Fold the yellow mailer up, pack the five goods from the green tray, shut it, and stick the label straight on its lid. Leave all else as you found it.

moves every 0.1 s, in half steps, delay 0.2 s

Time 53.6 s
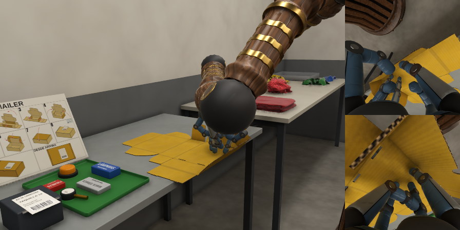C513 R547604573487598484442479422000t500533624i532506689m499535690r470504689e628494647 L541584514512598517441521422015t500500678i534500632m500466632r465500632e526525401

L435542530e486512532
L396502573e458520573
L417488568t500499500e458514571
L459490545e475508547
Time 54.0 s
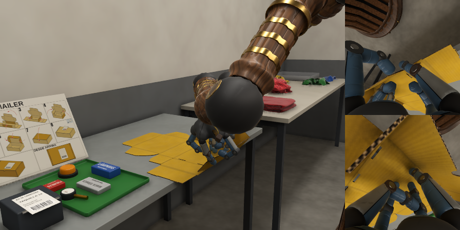C513 R548604573487598484442479422000t500533624i531506689m499535690r470504689e628494647 L530596514513598517441521422015t500500678i534500632m500466632r465500632e528523396

L482492534
L492490535
L502488538
L511488539
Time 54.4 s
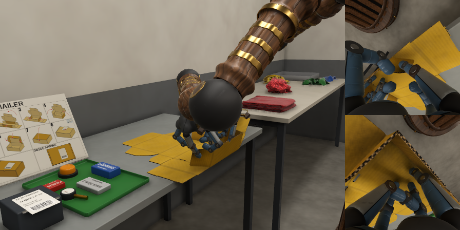C513 R547604573487598484442479421000t500533624i532506689m499535690r470504689e628494647 L521594525513598516441521422015t500500679i534500632m500466632r465500632e521525409

L520490534
L530490533
L538492530
L541496525
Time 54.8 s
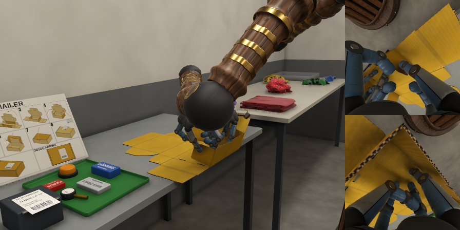C513 R547604573487598484442479422000t500533624i532506689m499535690r470504689e628494647 L524591533513598516441521422015t500501679i534500632m500466632r465500632e518527417

L545502521
L548508517
L550514510
L547518505
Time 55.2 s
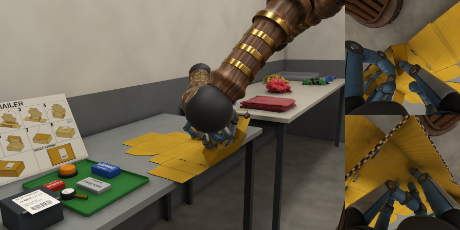C513 R547604573487598484442479422000t500533623i532506689m499535690r470504689e628494647 L533591538512598517441521422015t500500679i534500632m500466632r465500632e519530423

L546522499
L538520496e518514498
L510494499e506506501
L484466504e491496509
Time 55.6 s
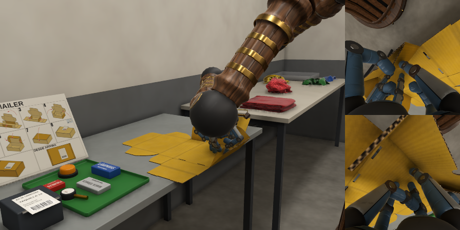C513 R547604573487598484442479422000t500533624i532506689m499535690r470504689e628494647 L543595539512598517441521422015t500500679i534500632m500466632r465500632e522534425

L473454507e484490514
L478456505e485492512
L516472486e499498494
L557492467e515502476
